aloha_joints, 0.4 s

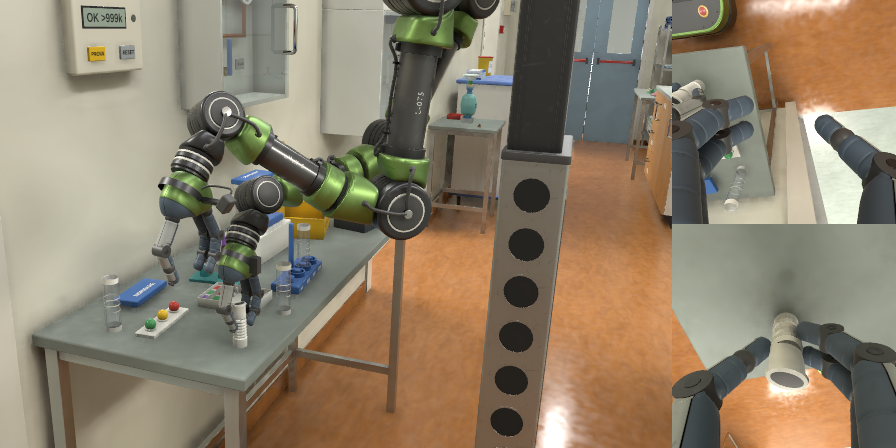R joints -58 26 59 21 -49 147, 376 303 52, 0 0 -100, -13 -99 0, 20, tips 0 -19 146, 12 18 147, -12 20 146. L joints 37 -2 125 -25 -91 -147, 364 490 222, 0 0 -100, 21 98 0, 50, tips 0 35 146, 12 -33 146, -12 -33 146. Torso joints 704. Base. Camera -166 1354 593, 31 -91 -28, -94 -33 3
[0.638, -0.031, 2.182, -0.439, -1.586, -2.559, 0.40, 0.000, 0.035, 0.146, 0.012, -0.033, 0.146, -0.012, -0.033, 0.146, -1.007, 0.447, 1.035, 0.368, -0.860, 2.557, 0.16, 0.000, -0.019, 0.146, 0.012, 0.018, 0.147, -0.012, 0.020, 0.146, 0.704, 0.000, 0.000, 0.000]

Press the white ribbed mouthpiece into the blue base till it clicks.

[0.637, -0.031, 2.183, -0.440, -1.586, -2.559, 0.40, 0.000, 0.034, 0.145, 0.012, -0.034, 0.146, -0.012, -0.034, 0.146, -0.971, 0.389, 1.194, 0.382, -0.978, 2.530, 0.15, 0.000, -0.020, 0.145, 0.012, 0.020, 0.147, -0.012, 0.012, 0.147, 0.704, 0.000, 0.000, 0.000]
